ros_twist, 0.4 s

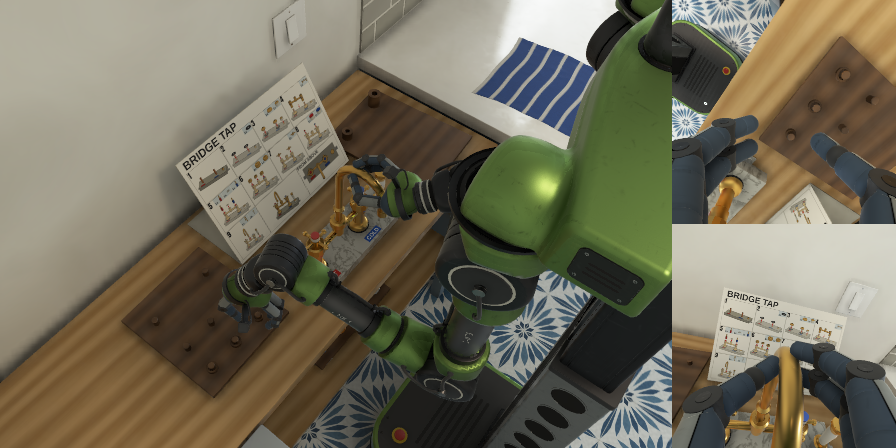R 420 40 346, 96 -7 -27, 3 -94 33, 5, tips 0 -10 144, 12 14 146, -12 10 145. L 441 342 173, 0 0 -100, 83 55 0, 46, tips 0 32 145, 12 -31 147, -12 -30 146. Base. Camera -10 644 1262, 35 -44 -83, -78 -62 0

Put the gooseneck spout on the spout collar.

right_twist: {linear: {x: 0.000, y: 0.001, z: -0.064}, angular: {x: 0.00, y: 0.00, z: 0.00}}
right_gripper: {position: 0.000}
right_thumb: {thumb_x: 0.000, thumb_y: 0.000, thumb_z: 0.000}
right_index: {index_x: 0.000, index_y: 0.000, index_z: 0.000}
right_middle: {middle_x: 0.000, middle_y: 0.000, middle_z: 0.000}
left_twist: {linear: {x: 0.000, y: 0.000, z: 0.000}, angular: {x: 0.00, y: 0.00, z: 0.00}}
left_gripper: {position: 0.046}
left_thumb: {thumb_x: 0.000, thumb_y: 0.000, thumb_z: 0.000}
left_index: {index_x: 0.000, index_y: 0.000, index_z: 0.000}
left_middle: {middle_x: 0.000, middle_y: 0.000, middle_z: 0.000}
cmd_vel: {linear: {x: 0.000, y: 0.000}, angular: {z: 0.000}}
